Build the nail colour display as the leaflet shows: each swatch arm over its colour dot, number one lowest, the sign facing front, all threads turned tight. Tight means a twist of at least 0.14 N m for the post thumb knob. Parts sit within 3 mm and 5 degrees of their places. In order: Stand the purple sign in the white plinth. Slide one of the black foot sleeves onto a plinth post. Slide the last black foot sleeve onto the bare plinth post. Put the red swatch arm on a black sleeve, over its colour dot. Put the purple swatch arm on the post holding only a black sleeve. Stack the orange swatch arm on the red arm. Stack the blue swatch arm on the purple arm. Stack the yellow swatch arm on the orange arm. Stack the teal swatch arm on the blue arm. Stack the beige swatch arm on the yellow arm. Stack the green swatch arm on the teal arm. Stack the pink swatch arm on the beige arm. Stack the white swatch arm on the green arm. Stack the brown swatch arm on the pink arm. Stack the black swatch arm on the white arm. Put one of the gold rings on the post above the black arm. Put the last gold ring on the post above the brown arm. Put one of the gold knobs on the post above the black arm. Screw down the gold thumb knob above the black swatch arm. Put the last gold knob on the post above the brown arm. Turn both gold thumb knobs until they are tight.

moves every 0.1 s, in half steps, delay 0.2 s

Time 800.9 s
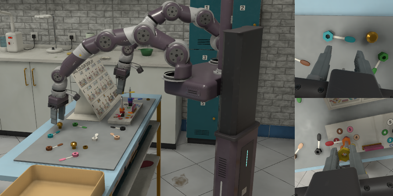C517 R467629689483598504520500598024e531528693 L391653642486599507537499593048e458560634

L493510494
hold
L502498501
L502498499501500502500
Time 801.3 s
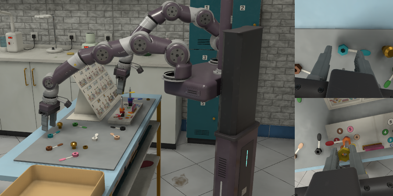C517 R467629689483598504520500598024e531528693 L387657638485599506536500593048e457566633

hold
hold
hold
hold
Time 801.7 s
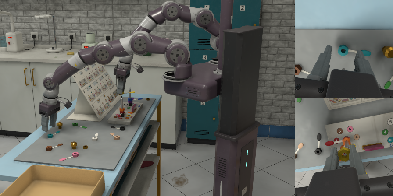C517 R467629689483598504520500598024e531528693 L387657638484598507536499593048e457566633

L504496501
R503498503 L505494504
hold
R504498501
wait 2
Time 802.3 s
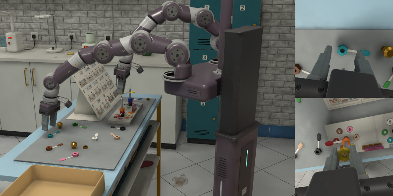C517 R467629689483598504520500598024e531528693 L387657638484598507536499593048e457565633

R503504503 L504516499500500500490
R505512506 L505536497498502499488
R505518506 L505542497
R503520503 L502532499499502502500
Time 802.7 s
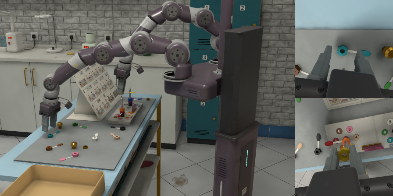C517 R468631690483598504520500598024e530528694 L387661638485599506537500593048e456569633

R504520501 L502520499
R504520499 L504510499
R504528499 L504502501500500500482
R504536501
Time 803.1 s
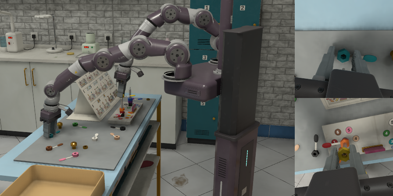C517 R468635690483598504520500598024e529531694 L387666638484599506538500593036e457574633

R504548499
R504556499
R504546499 L504496499499500502494
R504532499 L504496499
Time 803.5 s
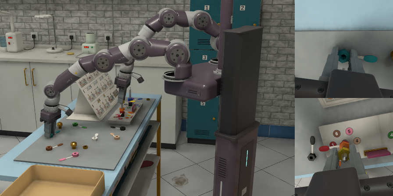C517 R468645690483599503520500598024e526538693 L387667638484599506538500593023e456575633

R504514499
hold
hold
R504500499500500500513 L507472504500504500500
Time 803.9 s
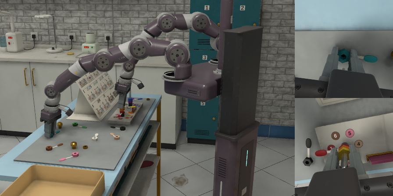C517 R468649690483598504520500598024e525541693 L387667638484598506538500593023e457574633

R504496499 L515448513500514500500
R504472501 L537438536501540498500
R504444501 L559440560501566498500
R503416503 L577440577501584498500
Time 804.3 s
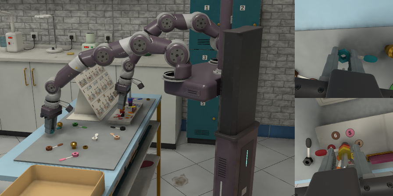C517 R468648690483598504520500598037e525540693 L390659641484598508549501587023e458564634

R508400509 L585440584501592498500
R518410537501506498503 L587440585499598498500
R529436569499512496504 L587440585499600498500
R540478596498514493500 L587442587501598498500
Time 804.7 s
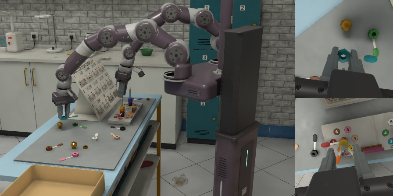C517 R470630693483598504522500598039e531527696 L406647658492599515592501540023e464546641

R545512608498516491500 L587442587501596498500
R546528610500518492500 L589444585499592498500
R548530611500518494504 L589448585499584498500
R549530609497516495500e501506538 L593458586501570496500e545472545
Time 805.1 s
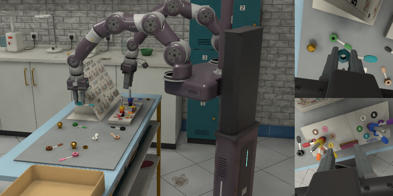C517 R478630714488599504532500595041e534524707 L423635675503599516596501473023e472534650

R548530611498516493500 L594466589501554496500
R548528611498518493500 L594478591501536498500
R548530611499518496500 L591486592501520498500
R549530609499518496500 L591492594502510499500
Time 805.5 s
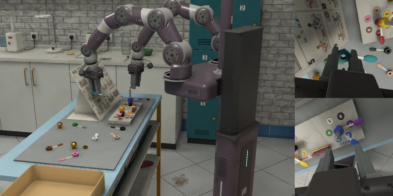C517 R487636737493600503543501590045e535526721 L441629694510599513578500437023e483528660

R547530608498516493500 L593496593
R547532606498516493500 L593498593
R544534603499516496500 L593498593
R539542587499514496500 L590498590
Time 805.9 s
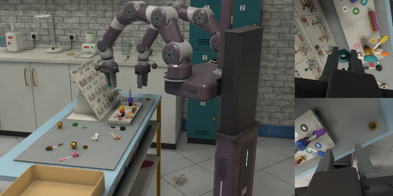C517 R496643759497600501554501584045e538533735 L459628713510599513575500434023e492526669

R532552568501510496500 L583502584
R519556541501508498500 L563512563
R509548519 L540518539
R503528505 L520514516
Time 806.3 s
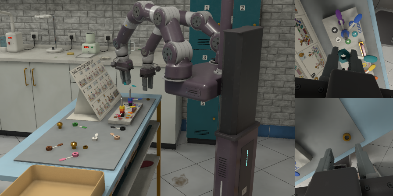C517 R502653774500600499560501580045e539543746 L475629730511599512575500434023e500527679

L508504502501500498500
hold
hold
R501500498
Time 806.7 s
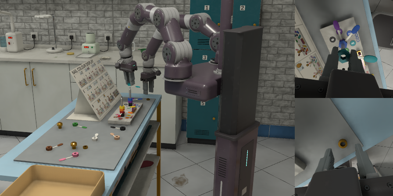C517 R503657774500600500561500579045e538546747 L477631732512599513575500434023e501529680

hold
L499498498
hold
L499500496
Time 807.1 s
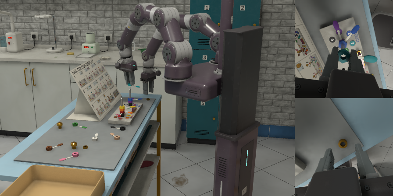C517 R503657774500600500561500579045e538546747 L477631732512599513575500434023e501529680

hold
hold
hold
L502508499
L502518499
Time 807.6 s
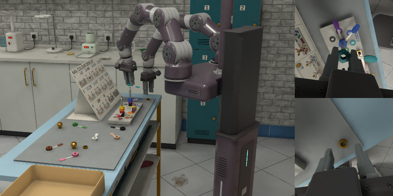C517 R503657774500600500561500579045e538546746 L477631732512599513575500434023e500529680

L501524498
L501524498
L501528498
L501534498
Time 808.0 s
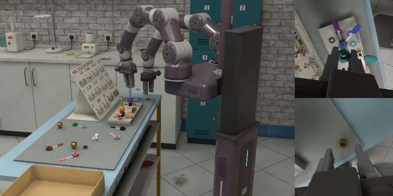C517 R503657774500600500561500579045e538546746 L477636732512599512575499434023e500532682

L502548499
L500556500
L501546498
L501532498
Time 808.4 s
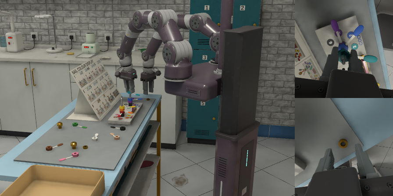C517 R503657774500600500561500579045e538546746 L477646732512599512575499434023e498539684

L502514499
hold
hold
L501500498500500500513
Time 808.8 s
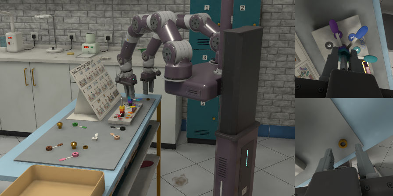C517 R503657774500600500561500579045e538546746 L477650732512599513575500434023e497542685

hold
hold
hold
L502484499
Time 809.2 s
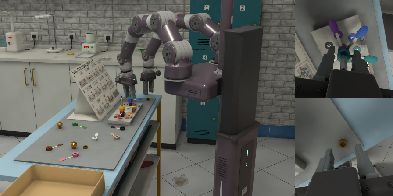C517 R503657774500600500561500579045e538546746 L477650732512599512575500434036e497542685

L502458499
L502428494
L501404490500498500500
L496412463498484501503
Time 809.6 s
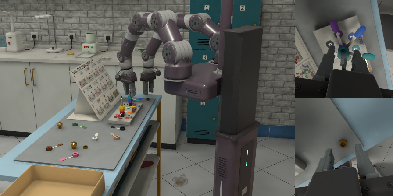C517 R502657774500600500561500579045e538546746 L477642732511599513575500434036e499536683

L490444422493462504500
L487476390490446505503
L486492375488440505500
L484498372488438505503
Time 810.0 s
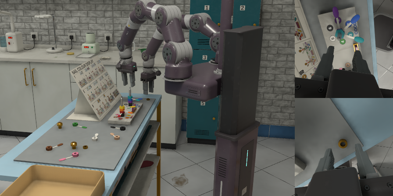C517 R503657774500600500561500579045e538546747 L476630718506599512589500454042e502522673

L487502371487436502500
L488508373487438500500
L488516373488438498500
L487524375490440499503
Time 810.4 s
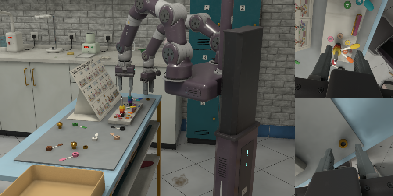C517 R503657774500600500561500579045e538546747 L473630692500600506600500497045e502516661

L489532378492440500500
Re499502502 L491540378494440500500e475518453
L490546382496442499500
R502498499 L490550386498444499500
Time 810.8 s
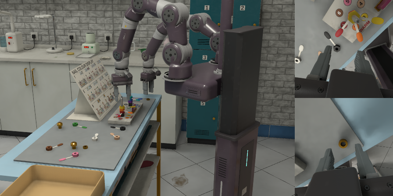C517 R502657774500600500561500579045e538546747 L470637667500600501592500539048e498517651

L490552386498444501500
L490552388498446501500
L492550395498450501500
L494548417498460501500
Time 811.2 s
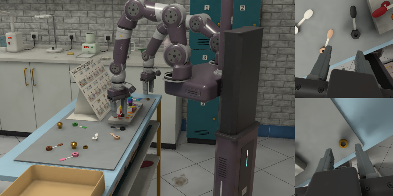C517 R502657774500600500561500579045e538546747 L468648644500600501570499572048e489524639

L497544447498474501500
L498532472498486501500
L502514488
hold
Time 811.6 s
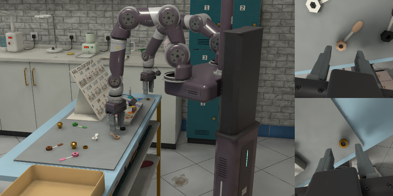C517 R502657774500600500561500579045e538546747 L467657632500600501553499585048e483531632

hold
hold
hold
L501518498500500500490
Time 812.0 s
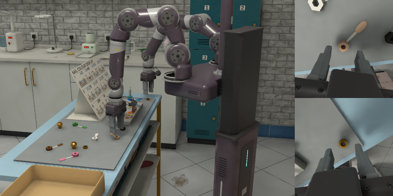C517 R502657774500600500561500579045e538546747 L467657632500600500553500585048e483532631

L501536498500502500488
L501542498
L500536500
L502524501
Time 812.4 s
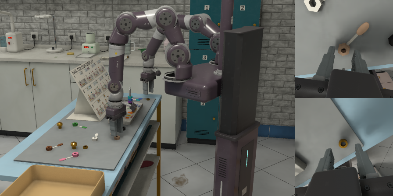C517 R502657774500600500561500579045e538546747 L467663632500600500554500584036e480537631

L504510499
L502502499
hold
hold
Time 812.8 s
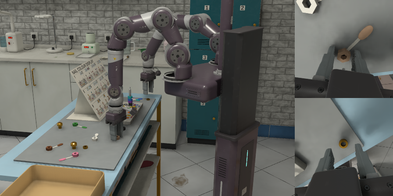C517 R502657774500600500561500579045e538546747 L467667631500600500554500584036e479540631

L502498501499500502482
hold
Le520506498
hold
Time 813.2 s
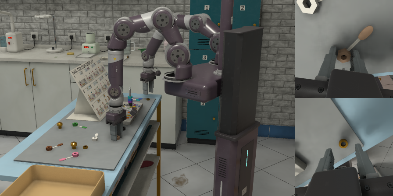C517 R502657774500600500561500579045e538546747 L467667632500600500554500584023e479540632

hold
L502498501500500500494
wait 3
L501472502500502500500
L502444513500506500500
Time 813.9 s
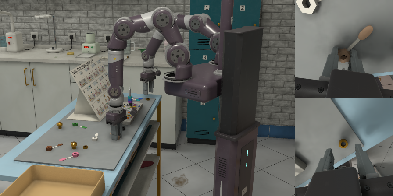C517 R502657774500600500561500579045e538546747 L467667632500600500554500584023e479540632

L505422539500514500500
L508410565501522498500
L507404581501526498500
L509406588501528498500
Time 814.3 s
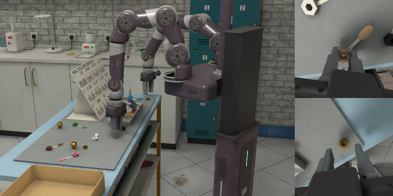C517 R502657774500600500561500579045e538546747 L467655637499600500559501581023e486527637

L507412596502532499500
L507420602502534499500
L506436611501538498500
L508454619501540498500
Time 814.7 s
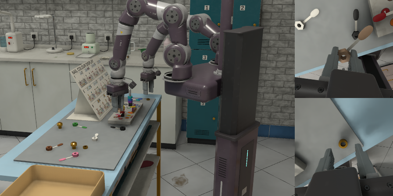C517 R502657774500600500561500579045e538546747 L467636655499600499575501566023e497515646

L507476621503540497500
L506494612503538497500
L505510587502530499500
L504518556502520501500
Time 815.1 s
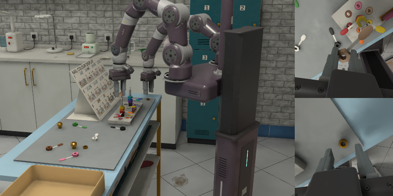C517 R502657774500600500561500579045e538546747 L468629680500600499590501543023e500514657

L503514524
L502504507
hold
L502498499
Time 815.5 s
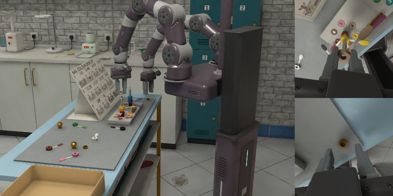C517 R502657774500600500561500579045e538546747 L468632690500600500595500532023e499517662

L502500499
L502508499500502500500
L505516497
L505520497
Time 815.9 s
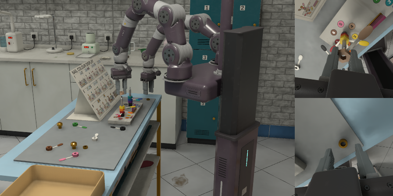C517 R503657774500600500561500579045e538546747 L468632690500600500595500532023e499518662

L502522499
L501524498
L501526498
L502536499
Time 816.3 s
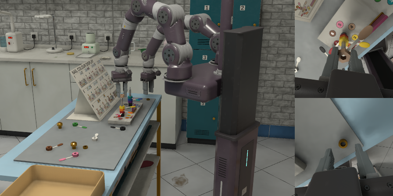C517 R503657774500600500561500579045e538546747 L469637690500600500595500531023e497521664

L502546499
L502542499
L502528499
L502512499
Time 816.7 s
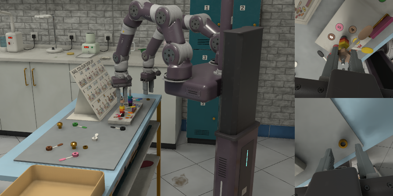C517 R502657774500600500561500579045e538546747 L468645690500600500595500531023e494527667

hold
hold
hold
hold
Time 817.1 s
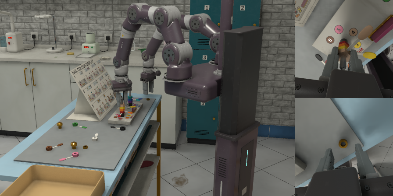C517 R502657774500600500561500579045e538546747 L468648690499600500595501531023e494528667

hold
L505498497
hold
hold
L502498499500500500500
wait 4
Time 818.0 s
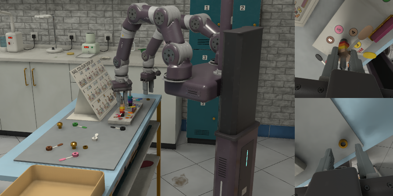C517 R502657774500600500561500579045e538546747 L468648690499600500595501531023e494528667

hold
hold
hold
L502498499500500500513
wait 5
L500492500
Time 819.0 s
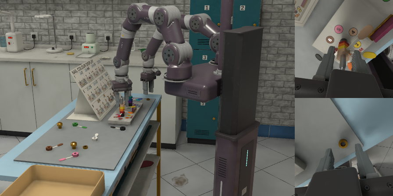C517 R503657774500600500561500579045e538546747 L469648690499600500595501531036e494528667

L502470499
L504444495
L501414490500498500500
L490404478500490500505
L469432449501472498500
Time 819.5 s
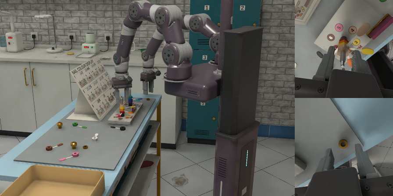C517 R502657774500600500561500579045e538546747 L469640689499600500595501532036e497520663

L448476422499452498504
L430512414499440498500
L415532422500436500500
L404540444500434500500
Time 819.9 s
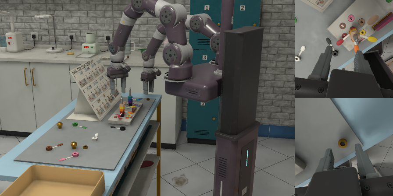C517 R503657774500600500561500579045e538546747 L461629678500600500584500554045e494516654

L396540464498434501500
L391538488498436501500
L388536506499438502503
L388538517499442502500
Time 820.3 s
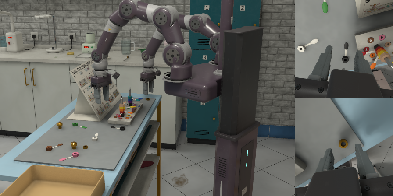C517 R502657774500600500561500579045e538546747 L441637668501600500551499586045e479527652

L394540520499446504500
L409550517501454504500
L431556513501464502500
L460556507501478502500
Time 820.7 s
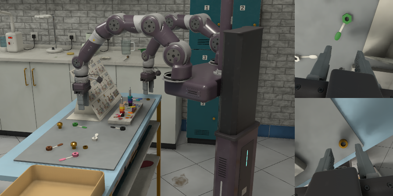C517 R502657774500600500561500579045e538546747 L418646671501600500513500599048e467545654

L484548504501490504500
L498528501
hold
hold
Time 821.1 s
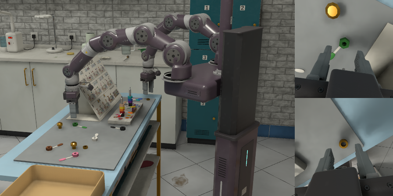C517 R502657774500600500561500579045e538546746 L410657672501600500499500600048e463557655

L502498501
L502502501500500500490
L502520501
L502536501
